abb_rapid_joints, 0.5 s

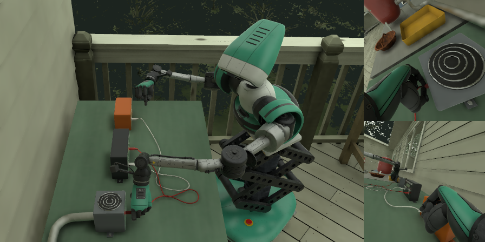R joints 8 47 26 102 121 -65 -44, 513 -328 818, 24 70 -67, 69 37 63, 0, tips 21 44 80, 17 46 124, 6 44 75, -10 40 66, -22 38 60. L joints 105 28 -87 54 57 -89 107, 736 278 757, 9 -17 -98, -23 -96 15, 0, tips 15 -38 106, 19 -53 109, 7 -45 63, -10 -43 56, -22 -42 51. Torso joints 100. Base. Camera 947 1200 1933, -31 -73 -61, -94 35 5
T_ROB_R: MoveAbsJ [7.7,47.2,26.4,102.4,121.2,-64.9,-43.8], vmax, fine, tool0;
T_ROB_R: g_MoveTo 0.0;
T_ROB_R: Set_thumb [20.8,43.6,80.4];
T_ROB_R: Set_index [17.4,46.4,124.1];
T_ROB_R: Set_middle [6.1,43.5,74.8];
T_ROB_R: Set_ring [-9.6,39.7,66.3];
T_ROB_R: Set_little [-22.1,38.3,59.6];
T_ROB_L: MoveAbsJ [104.7,28.0,-87.2,54.4,56.9,-88.9,107.0], vmax, fine, tool0;
T_ROB_L: g_MoveTo 0.0;
T_ROB_L: Set_thumb [15.0,-38.5,105.7];
T_ROB_L: Set_index [19.0,-53.3,109.4];
T_ROB_L: Set_middle [6.5,-45.2,63.0];
T_ROB_L: Set_ring [-9.8,-42.6,55.8];
T_ROB_L: Set_little [-22.1,-42.2,50.6];
Set_torso [99.8];
Set_base [0.0,0.0,0.0];

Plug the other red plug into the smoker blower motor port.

T_ROB_R: MoveAbsJ [7.9,47.3,26.1,102.1,121.1,-64.9,-43.9], vmax, fine, tool0;
T_ROB_R: Set_thumb [21.2,43.9,80.4];
T_ROB_R: Set_index [17.1,47.5,124.7];
T_ROB_R: Set_middle [6.1,43.5,74.7];
T_ROB_R: Set_ring [-9.7,39.7,66.2];
T_ROB_R: Set_little [-22.0,38.1,60.1];
T_ROB_L: MoveAbsJ [104.5,27.8,-87.1,54.2,56.8,-88.7,106.9], vmax, fine, tool0;
T_ROB_L: g_MoveTo 0.6;
T_ROB_L: Set_thumb [18.8,-49.8,99.2];
T_ROB_L: Set_index [21.7,-40.5,99.7];
T_ROB_L: Set_middle [6.5,-44.7,64.0];
T_ROB_L: Set_ring [-9.9,-42.4,56.0];
T_ROB_L: Set_little [-21.8,-42.2,50.5];
Set_base [0.4,-0.2,-0.1];
